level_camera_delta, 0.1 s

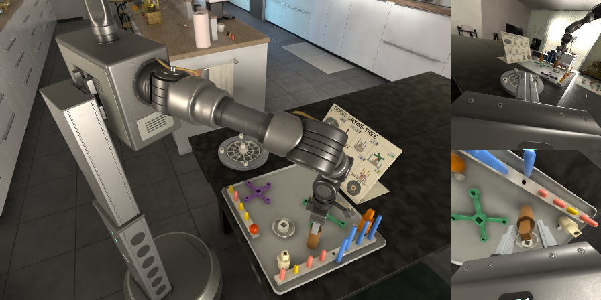R 274 828 575, 0 100 0, -46 0 -89, 45. L -186 765 1267, 88 0 -47, -47 0 -88, 0. Base. Camera 1753, -3 64 77, 100 5 0

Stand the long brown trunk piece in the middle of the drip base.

R500499500500500500460 L500500500500500500501 B500500500
